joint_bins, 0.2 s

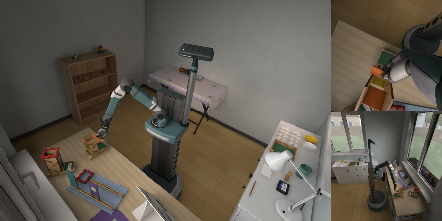R joints 55 42 116 4 148, 368 -437 153, 68 -43 -59, -60 12 -79, 0, tips 15 38 124, 21 52 126, 4 54 125. Torso joints 704. Base. Camera 1070 623 1284, -72 -41 -56, -54 84 8

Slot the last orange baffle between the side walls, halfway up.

127 130 127 127 127 0 128 128 128 128 128 128 128 128 128 128 128 128 128
